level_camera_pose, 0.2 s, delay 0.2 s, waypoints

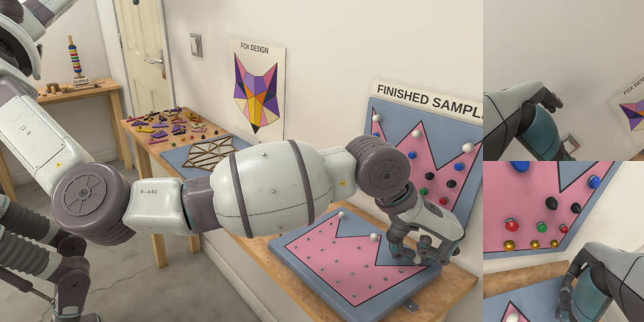R 321 476 491, 1 100 9, 98 1 -21, 1, tips 24 43 133, 27 72 136, 9 56 79. L -284 0 1247, 30 93 19, -83 36 -42, 119, tips 22 14 152, 30 -130 154, 6 -130 154. Base. Camera 1346, -1 46 89, 100 3 0
R580619373501600509598501479001t500500500i500500500m500500500 L429500562530593519417536458119t500500500i500500500m500500500 B500500500

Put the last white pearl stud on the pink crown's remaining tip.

R580620373501600509598501479000t501505498i501495497m500501500 L429500562529594519416534458119
